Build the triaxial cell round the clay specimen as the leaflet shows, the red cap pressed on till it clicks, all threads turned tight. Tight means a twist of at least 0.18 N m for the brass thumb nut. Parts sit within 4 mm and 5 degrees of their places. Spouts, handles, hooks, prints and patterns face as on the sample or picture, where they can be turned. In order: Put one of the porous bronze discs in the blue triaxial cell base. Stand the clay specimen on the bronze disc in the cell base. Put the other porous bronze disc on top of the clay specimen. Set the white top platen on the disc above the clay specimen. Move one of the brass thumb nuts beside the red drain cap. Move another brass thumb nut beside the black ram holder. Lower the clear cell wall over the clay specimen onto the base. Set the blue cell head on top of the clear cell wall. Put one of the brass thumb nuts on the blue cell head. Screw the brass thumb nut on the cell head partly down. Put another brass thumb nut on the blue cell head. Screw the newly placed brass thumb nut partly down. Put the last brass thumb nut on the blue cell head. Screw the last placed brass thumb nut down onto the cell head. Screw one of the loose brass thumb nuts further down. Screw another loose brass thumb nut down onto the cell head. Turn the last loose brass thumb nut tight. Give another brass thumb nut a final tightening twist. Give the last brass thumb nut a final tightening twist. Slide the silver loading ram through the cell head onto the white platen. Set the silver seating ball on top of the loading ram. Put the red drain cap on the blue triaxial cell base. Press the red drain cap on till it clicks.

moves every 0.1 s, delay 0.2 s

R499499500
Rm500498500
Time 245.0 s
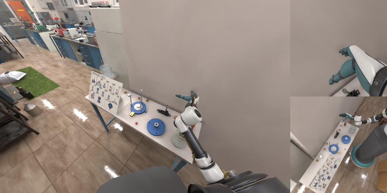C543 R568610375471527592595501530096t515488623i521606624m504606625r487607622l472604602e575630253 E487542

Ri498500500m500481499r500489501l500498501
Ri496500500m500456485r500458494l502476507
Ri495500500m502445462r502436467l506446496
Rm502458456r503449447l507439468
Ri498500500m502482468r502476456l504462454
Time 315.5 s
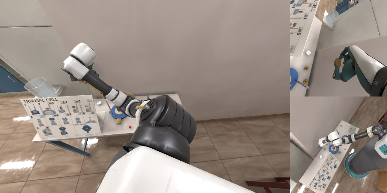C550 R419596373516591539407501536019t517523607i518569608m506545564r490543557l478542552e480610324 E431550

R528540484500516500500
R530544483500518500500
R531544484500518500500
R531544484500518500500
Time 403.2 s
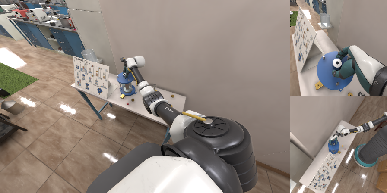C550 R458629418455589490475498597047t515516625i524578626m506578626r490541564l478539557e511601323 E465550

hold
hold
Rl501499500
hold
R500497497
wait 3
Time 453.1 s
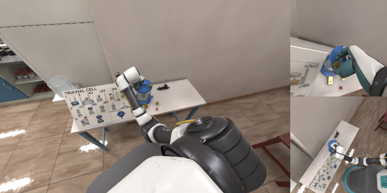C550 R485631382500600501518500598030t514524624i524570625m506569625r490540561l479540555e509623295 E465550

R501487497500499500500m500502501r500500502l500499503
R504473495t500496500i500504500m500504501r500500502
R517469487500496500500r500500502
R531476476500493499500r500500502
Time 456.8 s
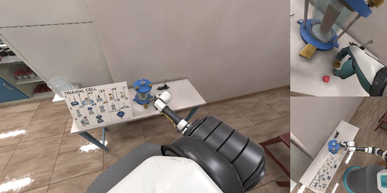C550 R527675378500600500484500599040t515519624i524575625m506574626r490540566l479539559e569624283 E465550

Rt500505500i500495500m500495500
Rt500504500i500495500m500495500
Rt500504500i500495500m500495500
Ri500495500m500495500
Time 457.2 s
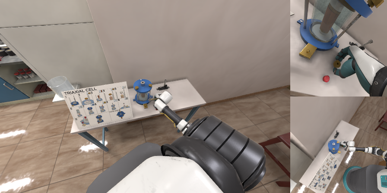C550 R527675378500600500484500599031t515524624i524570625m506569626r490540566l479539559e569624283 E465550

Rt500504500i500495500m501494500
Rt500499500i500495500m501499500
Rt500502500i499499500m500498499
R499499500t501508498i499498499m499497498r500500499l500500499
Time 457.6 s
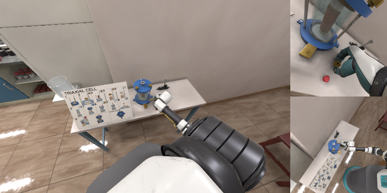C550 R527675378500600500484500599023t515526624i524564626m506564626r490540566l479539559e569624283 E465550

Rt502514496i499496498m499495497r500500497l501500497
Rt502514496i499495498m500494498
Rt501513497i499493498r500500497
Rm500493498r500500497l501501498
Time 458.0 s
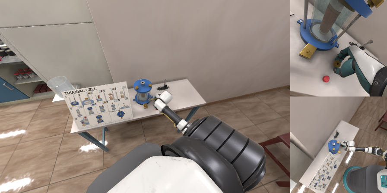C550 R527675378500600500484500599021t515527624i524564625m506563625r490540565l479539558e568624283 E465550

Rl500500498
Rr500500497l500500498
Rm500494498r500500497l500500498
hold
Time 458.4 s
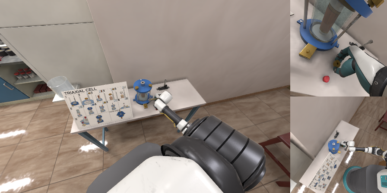C550 R527675378500600500484500599020t515528624i524564625m506563625r490540561l479540555e568624283 E465550

Rt500513497r500501498l500501498
hold
R499499501
Rr499501499l500501499
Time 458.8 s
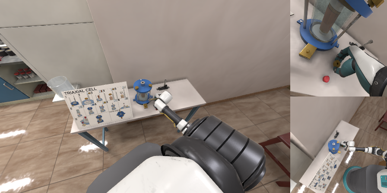C550 R527675378500600500484500599020t515528624i524564625m506563625r490540558l479540553e568624283 E465550

hold
hold
R499483499r500501499l500501499
R500465499
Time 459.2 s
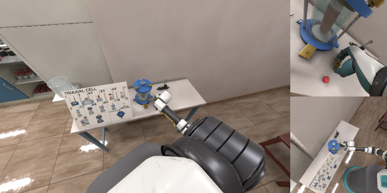C550 R527675378500600500484500599020t515528624i524563625m506563625r490541557l478541551e568624283 E465550

R499447500
R500441500
R499437500
R498437499
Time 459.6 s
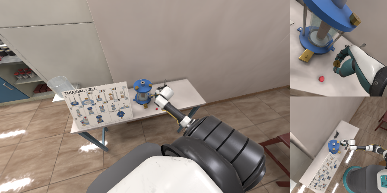C550 R527662378500600500484500599020t515528624i524564625m506563626r490542556l478542551e573620286 E465550

R493438499500498500500
R486440498500495500500
R473447499500490500500
R461455502500486500500
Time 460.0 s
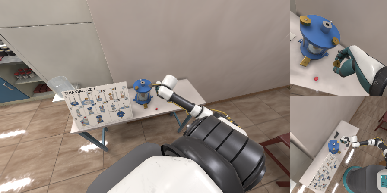C550 R525638378500600500483500598020t515528624i524564625m506563626r490542556l478542551e585606296 E465550

R454465515500483500500
R454473529500482500500
R458480541500481500500
R462483547500482500500
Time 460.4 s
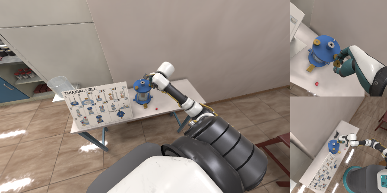C550 R512622381500600500465500594020t515528624i524564625m506563626r490542556l478542551e573610305 E465550

R466485548500482500500
R468489546501483500500
R474502537501486500500
R481516526501491500500
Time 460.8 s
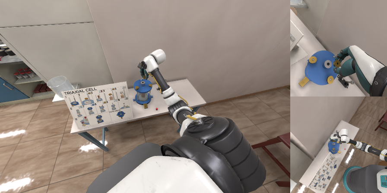C550 R498617398500600499443501582020t515528624i524564625m506563626r490542556l478542551e545611317 E465550

R491524513501495500500
R497524505
R501516500
hold
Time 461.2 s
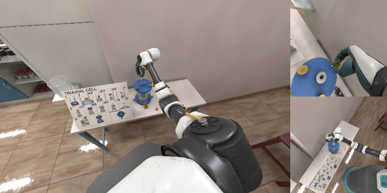C550 R491623408500600499434501575020t515528624i524564625m506563626r490542556l478542551e533606323 E465550

R500499499501501500500
R500498498
hold
hold
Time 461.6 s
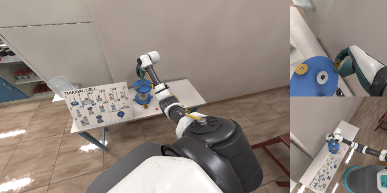C550 R491626408500600500434500575020t515528624i524564625m506563626r490542556l478542551e533608322 E465550

hold
R501499498
R501501498500500499500
R501503498
R500504498
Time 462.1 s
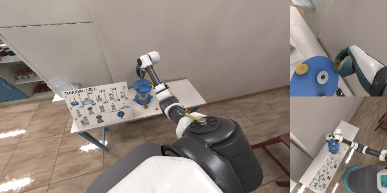C550 R492626408500600500434500575020t515528624i524564625m506563626r490542556l478542551e533608321 E465550

R500504498
R500504498
R500504499
R500504499
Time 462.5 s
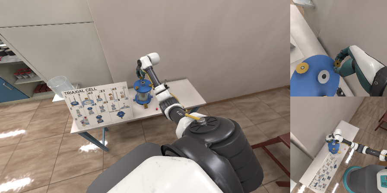C550 R492628408501600500434501575020t515528624i524564625m506563626r490542556l478542551e533609321 E465550

R500503499
R500502498
hold
R500500498
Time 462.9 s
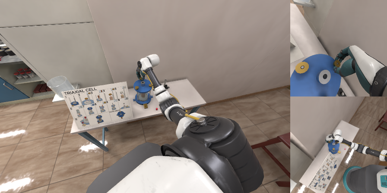C550 R492630408501600500434501575020t515528624i524564625m506563626r490542556l478542551e533609320 E465550

hold
R500498499
hold
hold
R500498498
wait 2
R500499498500521500500t500509498i500495499m500495498r500501500
R500499498500542500500t500503499i500498499m500498499
R500499498500556500500t500499500i500501500m500501500r500499500
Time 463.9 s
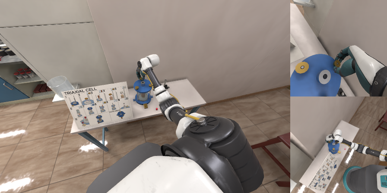C550 R492630408501600500434501575020t515528624i524564625m506563626r490542556l478542551e533610320 E465550

R499498498500558500500r500499500
R499498499500558499500
R499498499500558499500t500499500i499501500m500501500
R500498499500558499500t500495500i499505500m500507500r500500501l500499501
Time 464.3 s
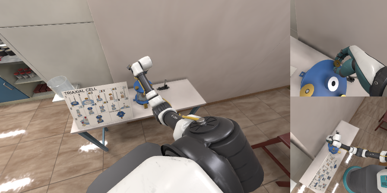C550 R492631408500600499490501600023t515527624i524565626m506565626r490542556l478542551e522613315 E465550

R500498498500551499500t500495500r500498503l501497503
R499498498501515499500t500497500m500504500r500499506l500499504
R499498498500473499500t500501500r500499504l501498504
R501498498500446500500t500501500r500500503l501499505
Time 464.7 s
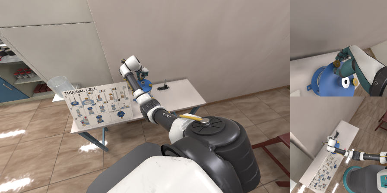C550 R492631408500600499560501580032t515523624i523569626m506570626r490541557l478541552e506606317 E465550

R502497499500438500500t500501500r500500502
R501497499501437500500r500500502l500501503
R499498499501438501500r500500502l500500502
R498498499500438501500r500500502
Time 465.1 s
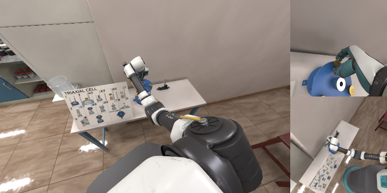C550 R492631408501600499514501599033t515523624i523570626m506571626r490540562l479539557e516612315 E465550

R498498499500438501500t500505500i500494500m500494500r500500503
R499497498500439501500r500500502
R499496498500444501500t500505500
R500496498500476501500t500506499i500497499m500497499r500500499
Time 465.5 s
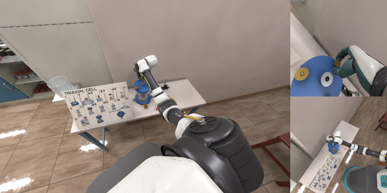C550 R492631408502600500438501578030t515524624i523569626m506570626r490540565l479539559e532610320 E465550

R500497498500516501500t501512497i499494498m500494497r500500497l501501498
R500498498500547501500
R499497498501558501500i499493498m500494498r500500497l501500497
R499497498501561500500r500500497l500500497
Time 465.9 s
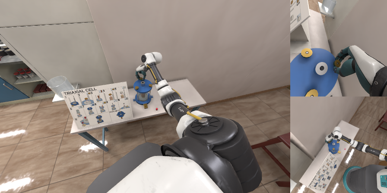C550 R492631407501600500415501552022t515529624i524566626m506565625r490540565l479539559e535605323 E465550

R499497499500562500500t501509498r500500497
R499497499500562499500t501508498m499495498r500500497l500500498
R499497499500562499500t501507499i499495499m499496499l500500498
R499496499500562499500t501504499i500498499m500498499r500500499l500500499
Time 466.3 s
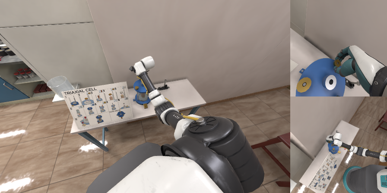C550 R492631408500600499476501597021t515529624i524566625m507565625r490540561l479539555e525613315 E465550

R499496499500562499500t500501500i500501500m501501500r500500501l500500501
R500496499500534499500t500498500i500503500m501503500
R500497499500490499500t500496500i500505500m500505500
R501498499500454499500r500500501
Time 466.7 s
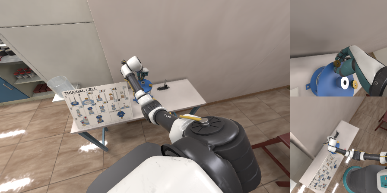C550 R492631408499600499554501584022t514528624i524566625m507565625r491540560l479539554e508608316 E465550

R501498498500440500500i500502500
R500497498500438500500m500502500r500500502l500500502
R499498498500438500500t501499500m500501500
R498498499500437500500r500500502l501499502
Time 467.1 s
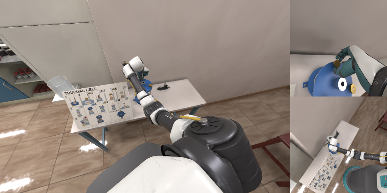C550 R492631408501600499522501598031t514524625i524570625m507570625r491540561l479539555e515612315 E465550

R499498499500437501500t501502500i500499500m500498500r499500504l500500503
R500498499500439501500t500505500i500495500m500495500
R500498498500441501500m500495500
R499497498500461501500t500501500i500498500m500499500
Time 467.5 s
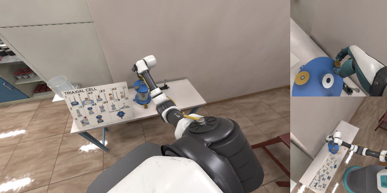C550 R492631408502600500444501583031t515524624i524570625m507570625r490540564l479539558e531611319 E465550

R499497498500500501500t500507498i499497499m500497499r500501499
R499498498500536501500t501516495i499493498m499493497r500500497l501500497
R500498497500556501500t502522493i499490497m499490496
R499497498500561501500t503519494r500500497
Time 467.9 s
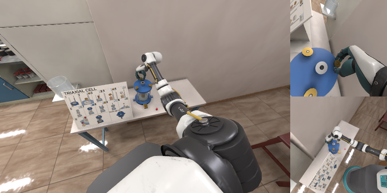C550 R492631407501600501412501547024t515528624i524566625m507566625r490540566l478539559e535604324 E465550

R499497499500562500500i498490497r500500497l501501498
R499497500500562499500t503516495m500492497l501501498
R499497500500563499500t503515496i498491498m500493498r500500497l501501498
R499497499500563499500t502510498i499494499m500496499r500500499l500500499
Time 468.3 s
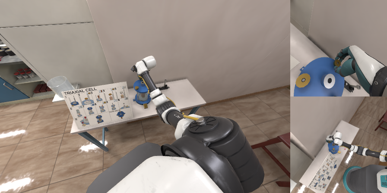C550 R492631407500600499468501595019t514531624i524566625m506564624r490540562l479540556e527613316 E465550

R499497499500563499500t500503499i500499500m500499500r500500501l500500501
R499497499500550499500t500499500i501502500m500502500
R499497499501509499500t500497500i501504500m500504500
R500497499500467499500i500504500
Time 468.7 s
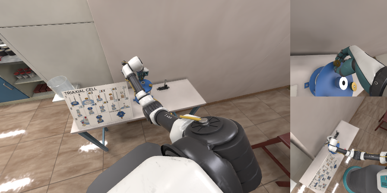C550 R492631408499600499547501588021t514529624i523566625m506564625r490540561l479540555e509609316 E465550

R502497498500443500500i500502500m500503500
R501497498500439500500
R500498499500438500500i500499500
R499498499500438500500t500499500r500500501l500499501
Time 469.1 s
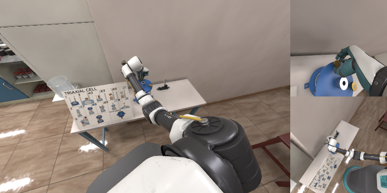C550 R492631408500600499530501595028t515526624i524570625m506568625r490540562l479540556e513611315 E465550

R499498499500437501500t500498500i500501500m500501500r500500502l500500502
R499498499500438501500t500501500i500498500m500498500r500500504l500499504
R500498499500440501500t501512498i499495499m500495499r500500502l501500502
R500497498500445501500t500504500i500495500m500496500r500500502l501499502
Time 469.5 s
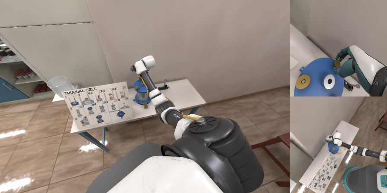C550 R492631408502600500451501587029t515526624i524569625m506569625r490540563l478540557e530612318 E465550

R500497498500464502500t501512497i499495499m500495499r500501500l501500500
R499497499500484501500t502522492i499489497m500491496r500500497l500500498
Rt503527489i498487496m500489495
R499497498t502523491i499489496m500492496r500500497l501500497
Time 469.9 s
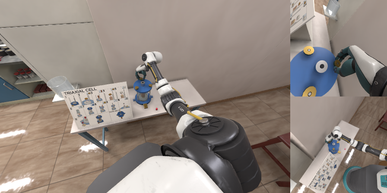C550 R492631408501600501407500536022t515529624i524566625m506565625r490540566l479539559e534602326 E465550

Rt502522493i498488497m500491497r500500497l501501498
R499497498499511500500t502519494i499489497m500492497l501501498
R499497498499531500500t502517495i498491498m500493498r500500497l500500498
R499498498500548500500t501509498i499495499m500497500l500500498
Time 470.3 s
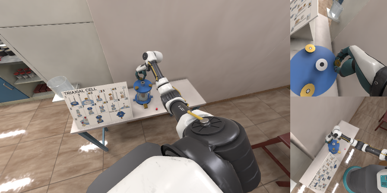C550 R492631407501600501406500533019t515531624i524566625m506564624r490540562l479540556e534601327 E465550

R499498498501558500500t502508498i499497499m499498500r500501497l500500498
R499498499501561500500t502507498l500501498
R499498499500563500500t502506498m500498499l500501498
R499498499500562499500t502506499r499501499
